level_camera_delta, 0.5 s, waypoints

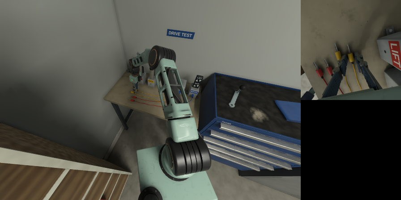R -137 689 659, -8 100 3, 38 1 92, 28. Camera 713, 0 79 61, 100 0 0

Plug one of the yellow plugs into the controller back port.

R501502500500500500472
